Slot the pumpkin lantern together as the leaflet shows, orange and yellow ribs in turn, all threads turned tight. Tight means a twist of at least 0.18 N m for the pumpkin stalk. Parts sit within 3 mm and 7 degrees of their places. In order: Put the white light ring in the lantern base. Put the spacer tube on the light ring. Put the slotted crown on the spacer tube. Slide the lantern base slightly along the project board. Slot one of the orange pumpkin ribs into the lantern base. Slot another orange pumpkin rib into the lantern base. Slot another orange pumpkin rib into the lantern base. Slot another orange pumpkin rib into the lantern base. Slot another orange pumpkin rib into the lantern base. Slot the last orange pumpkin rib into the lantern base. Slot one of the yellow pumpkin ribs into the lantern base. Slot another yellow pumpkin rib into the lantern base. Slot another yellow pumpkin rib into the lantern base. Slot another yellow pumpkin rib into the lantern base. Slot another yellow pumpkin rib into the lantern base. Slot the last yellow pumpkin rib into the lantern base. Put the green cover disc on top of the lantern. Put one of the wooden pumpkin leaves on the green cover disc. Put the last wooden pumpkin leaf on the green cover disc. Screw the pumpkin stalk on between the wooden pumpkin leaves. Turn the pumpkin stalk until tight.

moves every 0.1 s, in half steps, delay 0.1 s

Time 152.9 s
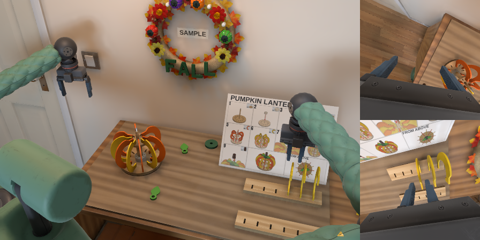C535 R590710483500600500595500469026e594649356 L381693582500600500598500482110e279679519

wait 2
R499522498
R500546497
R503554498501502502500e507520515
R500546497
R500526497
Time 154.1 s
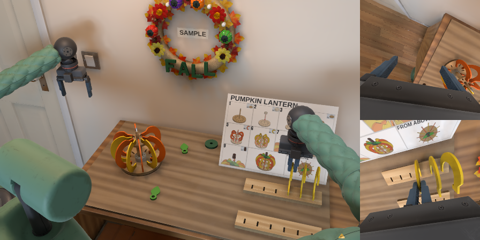C535 R590722484500600500595500468004e595654357 L381693582500600500598500482110e279679519

hold
R500494497
R500470497
R494444499
R467428510500510500500e485466527
R436428525500520500500e479456545
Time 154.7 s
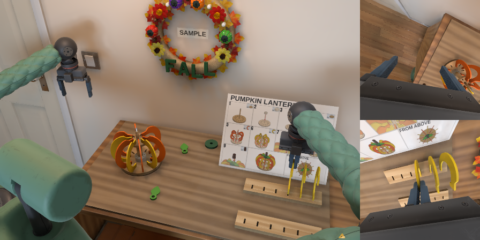C535 R590716484500600500595500468004e595652357 L381693582500600500598500482110e279679519

R407436540499524498500e476456563
R390446548500526500500e471454574
R384454553500526500500e468456579
R384460550501526502500e465460581
R382468550501528502500e460460585
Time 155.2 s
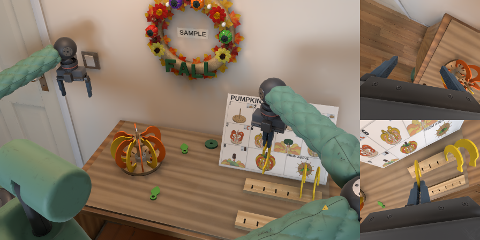C535 R565700495500600500585499448004e587638370 L381693582500600500598500482110e279679519

R380470551500530500500e455460589
R378476553500530500500e451464592
R375480555501530502500e445464595
R381482553501530502500e442468591
R381478553501528502500e436468594
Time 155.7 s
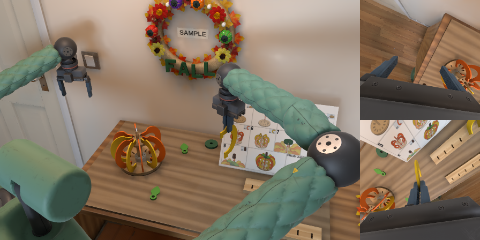C535 R532694510500600499568499426004e575626391 L381693582500600500598500482110e279679519

R380476551500528500500e429470591
R380474551502528499500e424472591
R378474553503528500500e418474590
R378474553501530502500e413476589
R380476551500530500500e409482587
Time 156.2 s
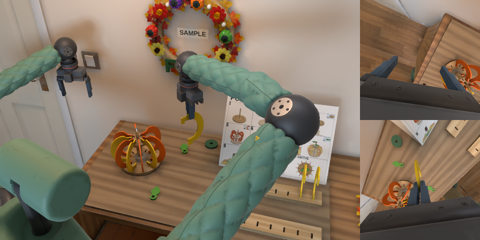C535 R499688526500600500546500411004e555616413 L381693582500600500598500482110e279679519

R384476550500530500500e406486584
R399480544503524500500e416492571
R413484538503518500500e426498564
R437486527501510502500e443504550
R454488519501506502500
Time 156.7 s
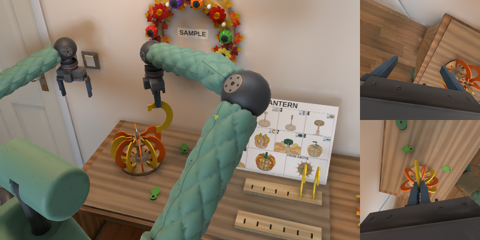C535 R470683539501600500523500403004e533610430 L381693582500600500598500482110e279678519

R476492509
hold
hold
hold
hold
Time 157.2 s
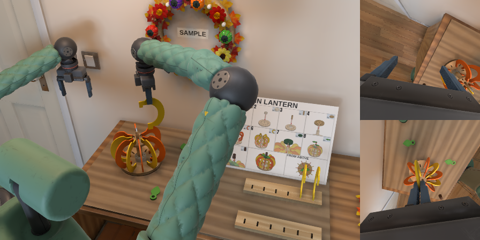C535 R463682542500600500520500402004e528609433 L381693582500600500598500482110e279678519

hold
hold
hold
R499524496500502500500
R498554494
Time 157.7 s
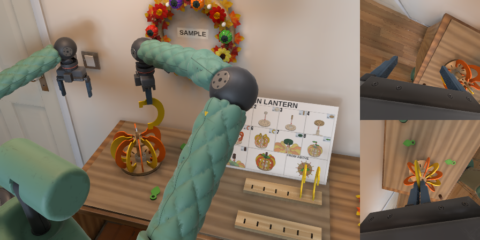C535 R463682542500600500520500402004e528609433 L381693582500600500598500483110e279678519

R499582496e502538534
R500594497e500540536
R500596497e500544538
R499594496e501546540
R499580496e499544537
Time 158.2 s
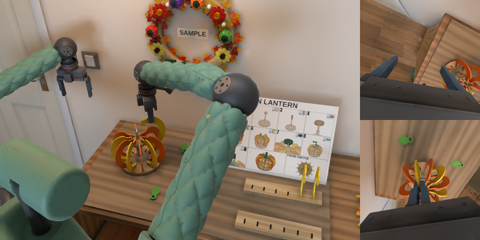C535 R463706542500600500519500402004e530616438 L381693582500600500598500482110e279678519

R499558496e496536531
R500530497
hold
hold
hold
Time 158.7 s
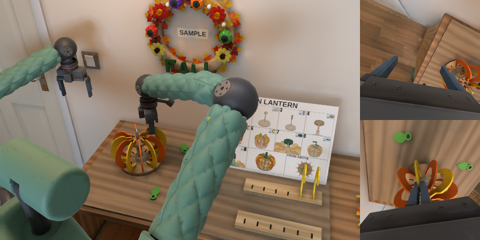C535 R463718542500600500519500402004e531621442 L381693582500600500598500482110e279678519

R503498498
R503504498
R502512496
R500516497
R500512497
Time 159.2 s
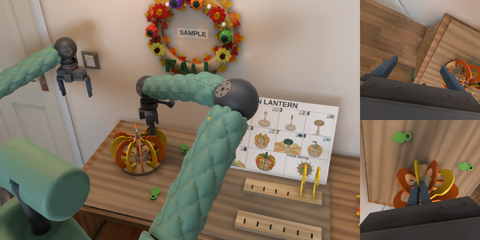C535 R463720542500600500519500402004e531622442 L381693582500600500598500482110e279678519

hold
hold
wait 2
R502498496
R502502496500500500513
R500502497
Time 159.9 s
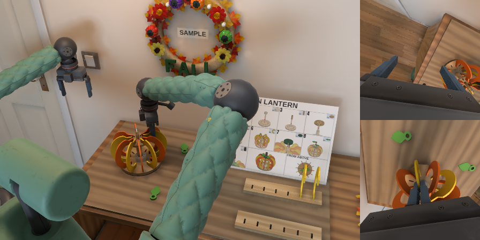C535 R463721542500600500519500402004e531623443 L381693582500600500598500482110e279678519

hold
hold
R500492497
R502472496
R509450493500496500500
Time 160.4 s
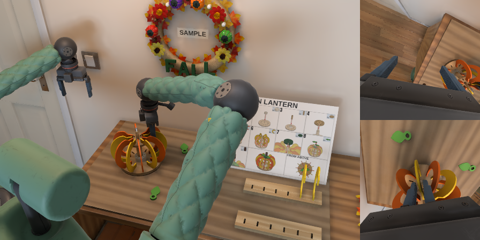C535 R463721542500600500519500402017e531623443 L381693582500600500598500482110e279678519

R542444479500488500500e524492476
R581452464500480500500e552498459
R606458454500476500500e572506446
R617464451500476500509e575512441
R616474450500476500500e573516440
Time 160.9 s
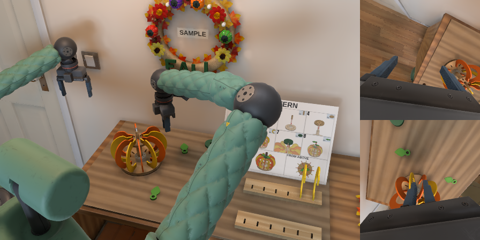C535 R481709535500600500534500406017e543620431 L381693581500600500598500482110e279678519

R617480448500476500500e573522437
R616488447499476498500e570526440
R616498444499474498500e568532438
R617504441500472500500e566536435
R617510441500472500500e562538436
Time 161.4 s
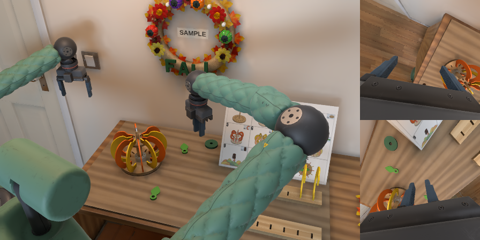C535 R513706521500600500556500417026e564624410 L381693582500600500598500482110e279678519

R615508442500474500500e557538437
R613506444499474498500e553540438
R613504444499474498500e547540437
R616502444500476500500e542538437
R618500443500476500500e537536437
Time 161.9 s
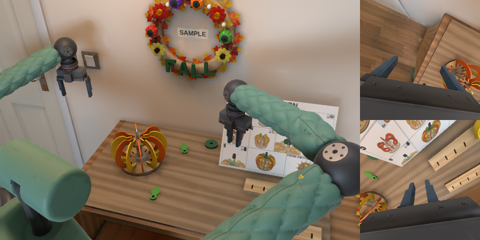C535 R544708506500600500575500434026e580633387 L381693582500600500598500482110e279679519

R618498443500474500500e534536440
R616498444500472500500e531538445
R617500445499472498500e528538448
R613502446499474498500e522536454
R610502446500474500500e518532455
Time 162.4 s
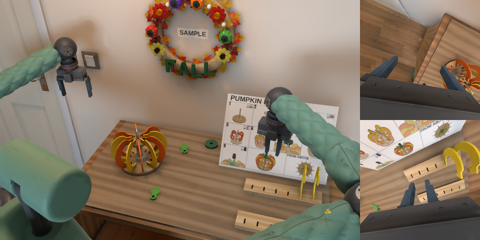C535 R576709491500600500589500454026e590642367 L381693582500600500598500482110e279679519

R597502452500480500500e514528463
R580500460502486499500e510520477
R563498470500490497500e507516489
R545498477499494498500e505514496
R524498486
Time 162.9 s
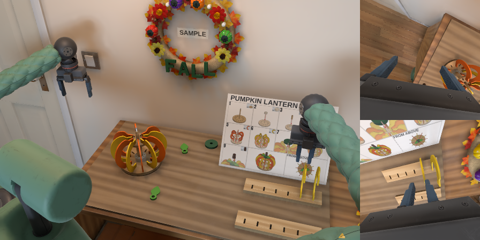C535 R599710481500600500595500468026e593648354 L381693582500600500598500482110e279679519

hold
hold
hold
hold
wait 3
R500522497
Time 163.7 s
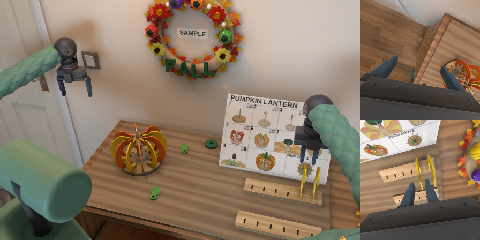C535 R601710480500600500595500468026e594649353 L381693582500600500598500482110e279679519

R500546497
R502554499
R502544499e504514518
R500528497
R498508497502500499474
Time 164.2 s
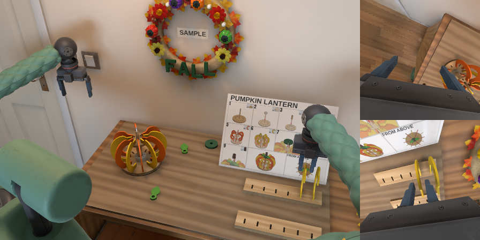C535 R601720480500600499595500468026e595653354 L381693582500600500598500482110e279679519

hold
R500498497
hold
R500494497
R500472497
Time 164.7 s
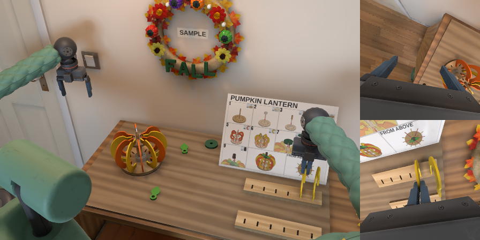C535 R601722480500600500595500468004e595653354 L381693582500600500598500482110e279679519

R494446499
R469432512e490472529
R437430530e485462545
R409440543e481462560
R394454550e479466570
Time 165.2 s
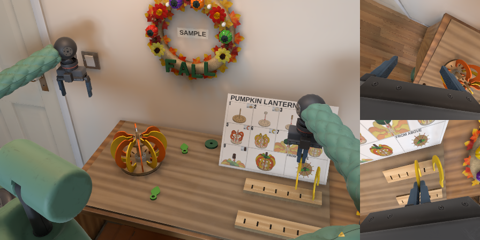C535 R594709484500600500595500468004e593647357 L381693581500600500598500483110e279679519

R390462554e475466575
R387464554e472466581
R386468552e469468583
R383468555e464468587
R385472555e461472589
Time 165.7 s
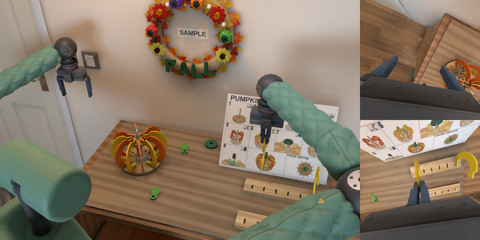C535 R563699499501600500595499468004e586636374 L381693582500600500598500482110e279679519

R382474557e458474592
R384476556e455478594
R384478556e450480595
R387480554e446482593
R386476552e441482593
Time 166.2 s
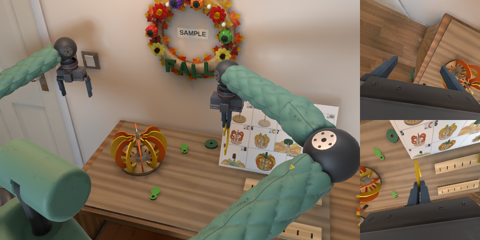C535 R531692515501600500595499468004e574628395 L381693582500600500598500482110e279679519

R387474554e435484592
R385476555501500502500e431486593
R385476555e426488594
R381474556e421492593
R383474555e415496590
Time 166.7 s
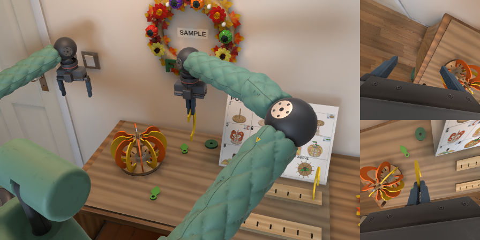C535 R500687531500600500595500468004e556621417 L381693582500600500598500482110e279678519

R384476553e411500588
R388478552e410504586
R388484552e409508585
R399490547e413512577
R413496538e422516566
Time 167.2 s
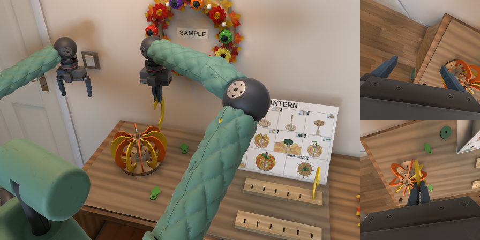C535 R468681546500600500595500468004e534618437 L381693582500600500598500482110e279678519

R437498527e441520551
R455500518e454520542
R478500507e470516529
hold
hold
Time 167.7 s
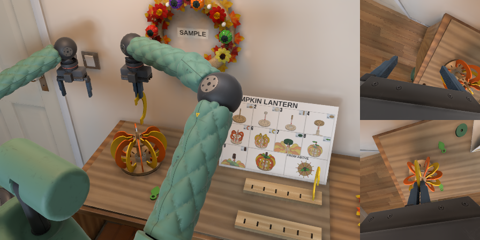C535 R452682554500600500595500468004e521619446 L381693582500600500598500482110e279678519

hold
hold
hold
hold
hold
hold
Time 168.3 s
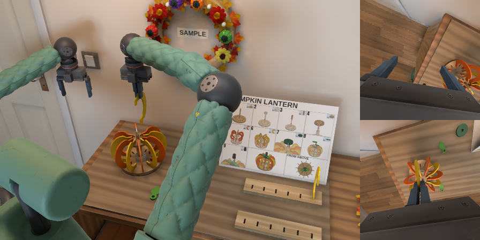C535 R452682554500600500595500468004e521619446 L381693582500600500598500483110e279678519

hold
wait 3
R503524498
R504554499
R504578499e502542529
R502592499e501544530
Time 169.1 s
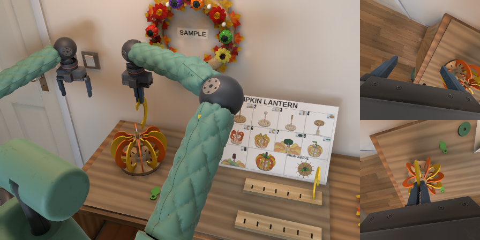C535 R453690554500600500595500468004e522622447 L381693582500600500598500482110e279678519

R499600496e502550532
R499596496e500552533
R499578496e498546530
R500558497e497540525
R500530497
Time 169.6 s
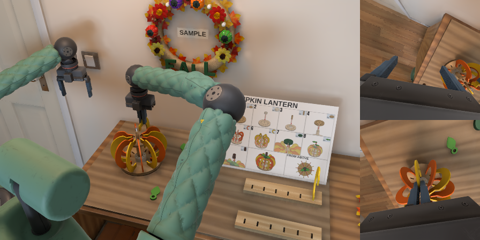C535 R453715554500600500595500468004e525631452 L381693582500600500598500482110e279678519

hold
hold
hold
hold
R502500496
R502504496
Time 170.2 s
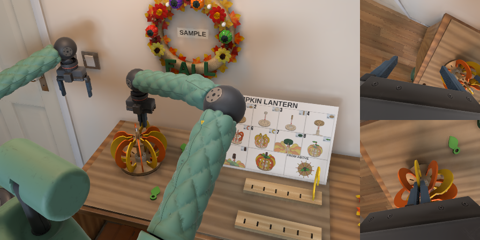C535 R453717554500600500595500468004e525633453 L381693582500600500598500482110e279678519

R502512496
R502516496
R500510497
R500502497
hold
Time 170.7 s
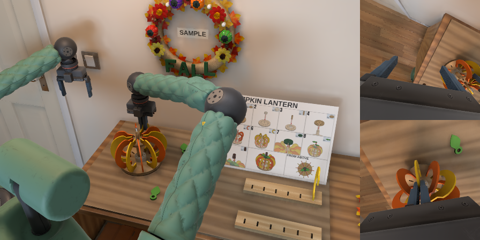C535 R453721554500600500595500468004e526635454 L381693582500600500598500482110e279678519

hold
R502498496
R502502496500500500513
hold
hold
hold
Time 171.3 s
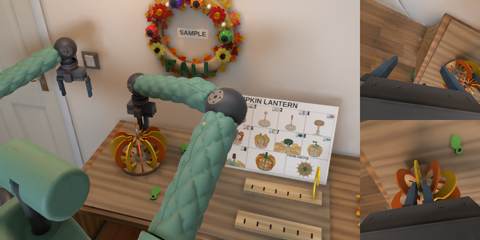C535 R453722554500600500595501468017e526635454 L381693582500600500598500482110e279678519

R500492497
R502470496
R509446493e493488498
R545438477e518480478
R583442460e551482458
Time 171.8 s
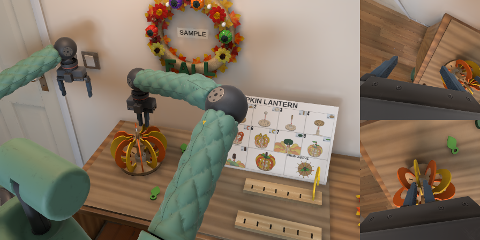C535 R455715553500600500595500468017e526632452 L381693582500600500598500482110e279678519

R609456447e570490447
R621464443500500500509e575496441
R624472441e576502438
R621478440e573506435
R618486440e570508434
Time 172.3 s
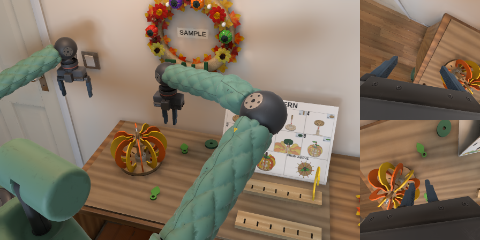C535 R485705539500600501595500468026e547626433 L382693582500600500598500482110e279678519

R623494436e571514431
R624502435e568520431
R621508437e562524433
R621510437e558526431
R623510436e557530430
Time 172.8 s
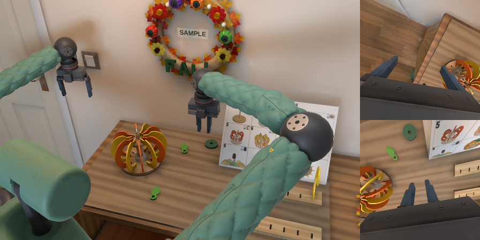C535 R518705523500600501595500468026e567628410 L381693582500600500598500482110e279678519

R622508435e551528429
R624504435e547528430
R620502436e542530431
R620500439e538530435
R626500436e535532434
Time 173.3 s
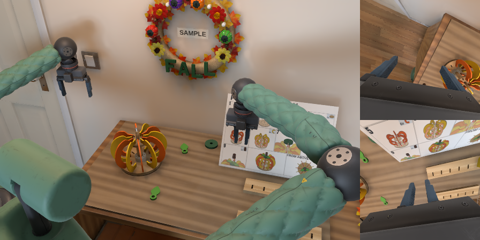C535 R551708506500600501595500468026e582635386 L381693582500600500598500482110e279679519

R623500436e530530438
R623500436e525530442
R621502437e522530447
R623504436e522534450
R618504440e517530456
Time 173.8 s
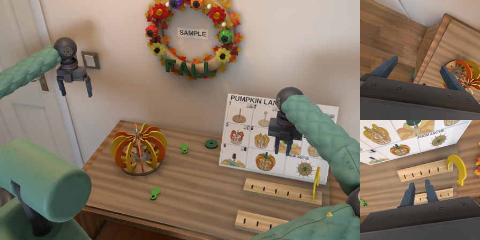C535 R585709490500600500595501468026e590642364 L381693582500600500598500482110e279679519

R606504444e514528466
R590502452e510522477
R567500465e507516489
R550500473e505512496
R526498485
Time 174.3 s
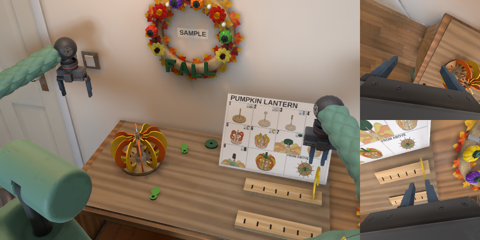C535 R609710478500600500595500468026e593648352 L381693582500600500598500483110e279679519

hold
hold
hold
R500498497
hold
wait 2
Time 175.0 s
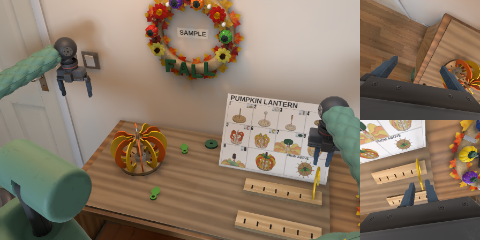C535 R611710477500600500595500468026e594649351 L381693582500600500598500482110e279679519

hold
R500522497
R499546496
R501554494
R502542496e504512518
R500526497e502508519
